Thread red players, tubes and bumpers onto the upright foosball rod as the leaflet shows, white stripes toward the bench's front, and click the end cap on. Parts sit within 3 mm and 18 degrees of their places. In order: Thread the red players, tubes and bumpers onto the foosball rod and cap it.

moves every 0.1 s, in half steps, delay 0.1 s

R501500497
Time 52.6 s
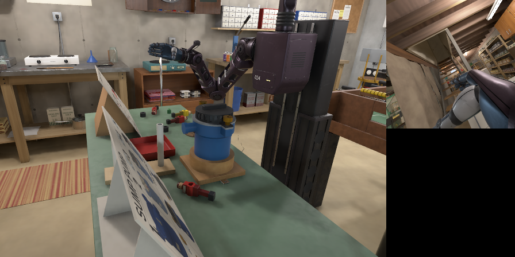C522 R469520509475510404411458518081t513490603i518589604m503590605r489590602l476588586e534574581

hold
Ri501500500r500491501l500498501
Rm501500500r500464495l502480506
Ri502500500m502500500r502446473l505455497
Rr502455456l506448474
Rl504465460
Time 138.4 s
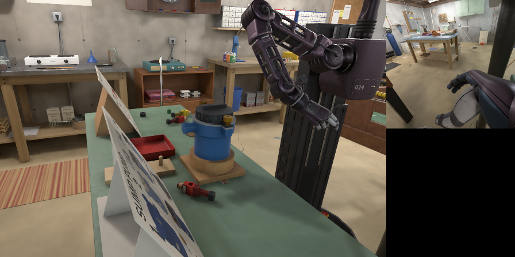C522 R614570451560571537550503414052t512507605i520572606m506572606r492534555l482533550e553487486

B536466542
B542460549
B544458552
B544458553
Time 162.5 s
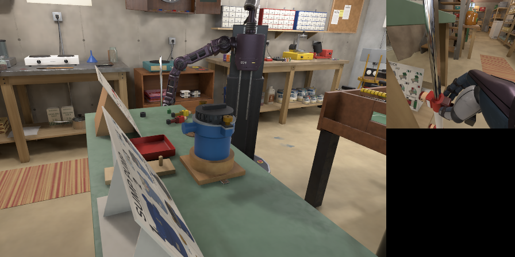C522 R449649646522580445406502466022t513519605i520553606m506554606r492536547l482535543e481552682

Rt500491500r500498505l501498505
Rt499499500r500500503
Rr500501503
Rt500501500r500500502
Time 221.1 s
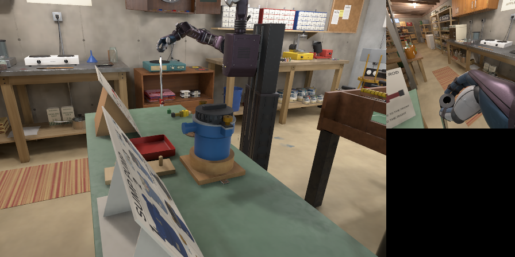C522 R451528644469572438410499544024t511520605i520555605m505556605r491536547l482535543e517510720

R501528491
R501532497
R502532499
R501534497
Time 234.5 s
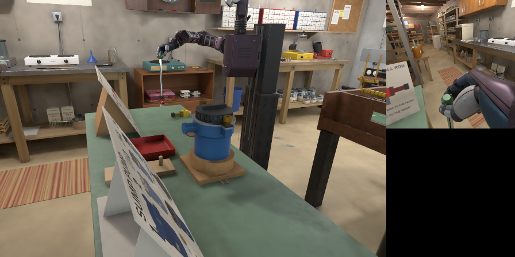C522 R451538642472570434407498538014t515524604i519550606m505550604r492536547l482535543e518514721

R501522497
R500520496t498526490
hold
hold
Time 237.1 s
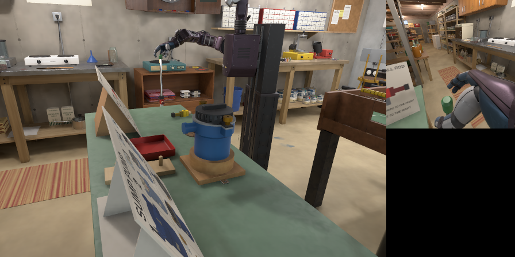C522 R451536642473571435407499538058t512503604i520575605m505573605r492534552l482533547e517514721

Rt500501500i500498500r500500502l500500501
Rl500500501
Rl501500501
Rr500500501
R502498499
R508494514r500500501l500500501
R515488533
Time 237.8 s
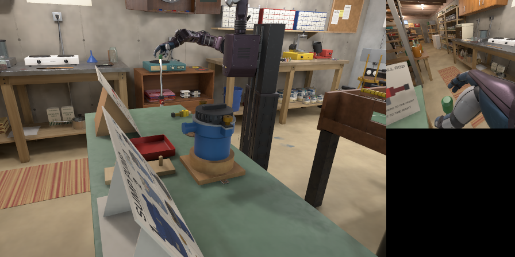C522 R451536642473571435407499538057t512504604i520574605m505574605r492534555l482533549e517514721

R525482552l500499501
R530474564
R532470569
R529466568
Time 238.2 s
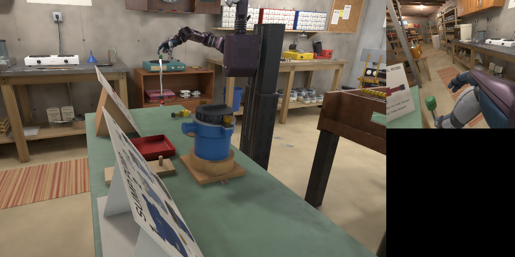C522 R456532654472570435407499538057t512504604i520574605m505574605r492534555l482533550e528516725

R529462568
R528458564
R523458558
R519462548
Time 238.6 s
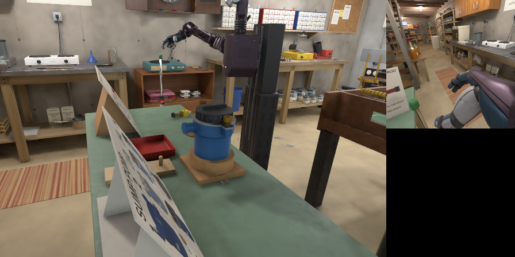C522 R461524667472570435407499538057t512504604i520574605m505574605r492534555l482532550e541519729

R513470533
R511478522
R506488509
hold
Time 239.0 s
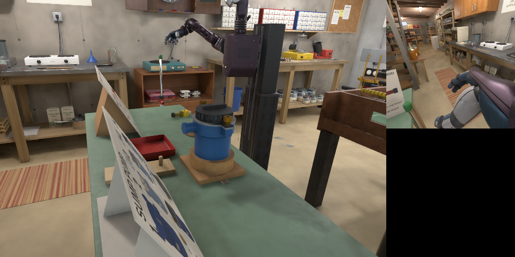C522 R464519674472570435407499538057t512504604i520574605m505574605r492534555l482532550e546521729

hold
hold
hold
hold
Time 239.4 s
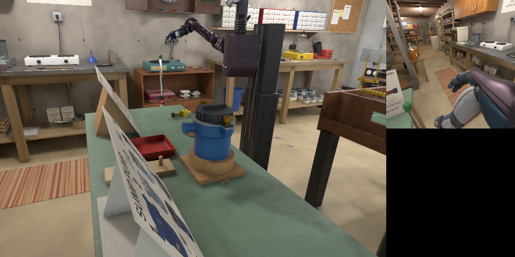C522 R464519674473571435407499538057t512504604i520574605m505574605r492534555l482532550e547521729

hold
hold
hold
hold
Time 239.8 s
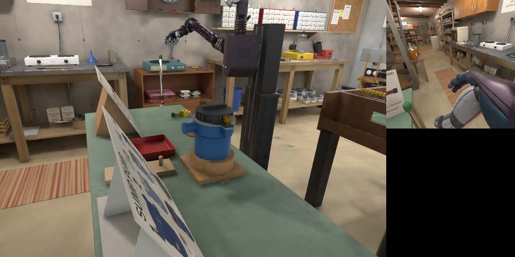C522 R464519674473571435407499538057t512504604i520574605m505574605r492534555l482532550e547521729

done
